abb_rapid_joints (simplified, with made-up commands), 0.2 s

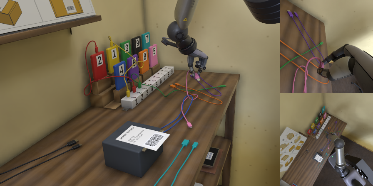R joints 38 136 56 105 97 48 -25, -160 -512 101, -1 -7 -100, -97 26 0, 4, tips 12 28 104, 13 51 105, 6 38 53, -8 36 47. Torso joints 825. Base. Camera 599 66 419, -59 -71 -38, -75 66 -8
MoveAbsJ [37.6,136.2,56.4,104.9,97.3,47.7,-25.4], v10, fine, tool0;
g_MoveTo 3.9;
Set_thumb [12.1,28.1,104.2];
Set_index [12.9,51.5,105.3];
Set_middle [5.8,37.7,52.7];
Set_ring [-8.3,35.7,47.2];
Set_torso [825.3];
Set_base [0.0,0.0,0.0];

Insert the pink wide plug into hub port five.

MoveAbsJ [35.7,134.0,54.7,104.0,82.7,38.8,-13.8], v150, fine, tool0;
g_MoveTo 0.0;
Set_thumb [14.1,45.2,98.2];
Set_index [15.9,34.5,99.3];
Set_middle [5.8,38.0,53.5];
Set_ring [-8.3,36.0,47.8];
